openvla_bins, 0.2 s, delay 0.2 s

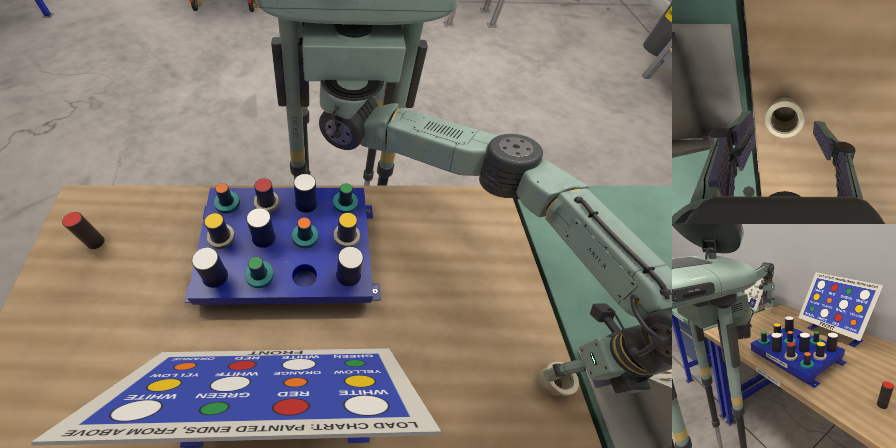R 435 273 661, -3 55 84, -100 0 -4, 75. Base. Camera 770, 3 -54 -84

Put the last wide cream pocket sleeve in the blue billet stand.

128 132 134 128 128 128 159 128 128 128
